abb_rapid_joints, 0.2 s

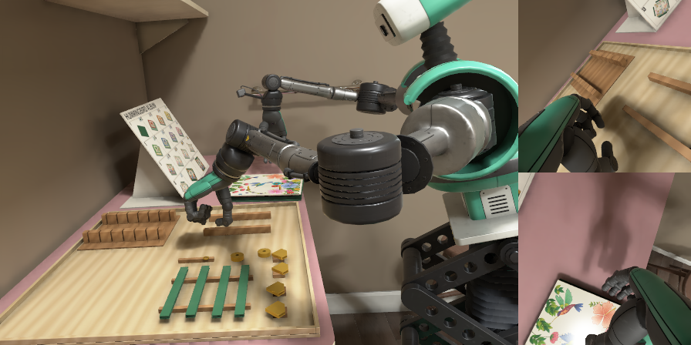R joints 92 58 -64 88 83 -101 119, 584 -294 88, 4 64 -77, 0 -77 -64, 70, tips 15 4 124, 21 89 125, 4 89 125, -13 90 122, -27 90 109. L joints 97 68 -84 121 57 -65 54, 551 211 48, 1 -1 -100, -100 9 -1, 11, tips 17 -28 106, 18 -66 108, 6 -43 74, -10 -40 66, -21 -39 60. Torso joints 136. Base. Camera 181 981 385, 31 -92 -26, -95 -30 -7
T_ROB_R: MoveAbsJ [91.9,58.3,-63.7,87.9,83.3,-101.0,118.9], vmax, fine, tool0;
T_ROB_R: g_MoveTo 70.2;
T_ROB_R: Set_thumb [15.1,4.1,124.3];
T_ROB_R: Set_index [21.4,89.2,125.3];
T_ROB_R: Set_middle [4.4,89.4,124.9];
T_ROB_R: Set_ring [-12.7,89.8,121.8];
T_ROB_R: Set_little [-27.5,90.5,108.8];
T_ROB_L: MoveAbsJ [97.4,67.8,-83.9,120.8,56.9,-65.4,54.2], vmax, fine, tool0;
T_ROB_L: g_MoveTo 11.2;
T_ROB_L: Set_thumb [17.3,-28.4,106.1];
T_ROB_L: Set_index [17.6,-65.7,107.9];
T_ROB_L: Set_middle [6.4,-43.4,73.8];
T_ROB_L: Set_ring [-9.8,-40.2,65.7];
T_ROB_L: Set_little [-21.4,-39.2,59.9];
Set_torso [135.7];
Set_base [0.0,0.0,0.0];

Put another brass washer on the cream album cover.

T_ROB_R: g_MoveTo 69.5;
T_ROB_R: Set_thumb [15.2,4.2,124.3];
T_ROB_R: Set_index [21.4,89.3,125.2];
T_ROB_R: Set_middle [4.4,89.2,124.9];
T_ROB_R: Set_ring [-12.6,89.5,121.6];
T_ROB_R: Set_little [-27.7,91.8,108.7];
T_ROB_L: MoveAbsJ [96.1,73.4,-83.0,121.6,55.6,-67.8,58.8], vmax, fine, tool0;
T_ROB_L: g_MoveTo 11.4;
T_ROB_L: Set_thumb [17.3,-28.2,106.2];
T_ROB_L: Set_index [17.3,-65.4,107.1];
T_ROB_L: Set_middle [6.4,-43.4,73.9];
T_ROB_L: Set_ring [-9.9,-40.6,65.7];
T_ROB_L: Set_little [-21.1,-39.3,60.1];
